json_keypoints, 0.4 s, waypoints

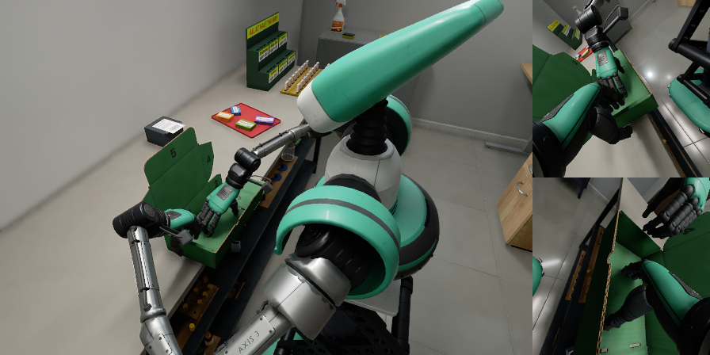R 393 -21 865, 13 -3 -99, 31 95 1, 96, tips 15 -12 123, 21 105 124, 4 105 125, -12 106 122, -28 104 102. L 400 143 946, 0 -4 -100, 2 100 -4, 44, tips 15 -18 124, 21 -77 125, 4 -77 125, -12 -76 122, -27 -79 110. Base. Camera 27 545 1594, 28 -72 -63, -92 -39 3
{"right": {"points": [377.7, -17.7, 983.7, 374.7, -76.4, 864.0, 411.2, 33.8, 865.3], "thumb": [15.3, -12.1, 123.0], "index": [21.3, 105.5, 124.1], "middle": [3.7, 104.8, 124.5], "ring": [-12.3, 106.5, 121.8], "little": [-27.7, 104.1, 102.3]}, "left": {"points": [400.8, 147.4, 1066.2, 401.0, 175.1, 945.1, 399.9, 111.1, 947.4], "thumb": [15.1, -17.6, 124.0], "index": [20.7, -76.9, 125.0], "middle": [4.2, -76.6, 124.9], "ring": [-12.4, -76.5, 121.7], "little": [-27.1, -78.5, 109.5]}, "base": [0.0, 0.0, 0.000]}

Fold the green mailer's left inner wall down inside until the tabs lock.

{"right": {"points": [379.9, -15.3, 975.0, 374.4, -77.7, 857.4, 410.9, 32.3, 854.5], "thumb": [15.2, -12.0, 123.4], "index": [20.3, 106.5, 124.1], "middle": [4.6, 109.5, 126.7], "ring": [-12.3, 106.6, 121.8], "little": [-27.6, 104.3, 102.4]}, "left": {"points": [399.9, 158.5, 1046.0, 398.9, 184.3, 924.4, 399.8, 119.5, 928.0], "thumb": [15.2, -16.7, 124.1], "index": [20.8, -76.9, 125.0], "middle": [4.2, -76.8, 124.8], "ring": [-12.4, -77.2, 122.0], "little": [-27.1, -79.0, 109.6]}, "base": [0.0, 0.1, 0.000]}
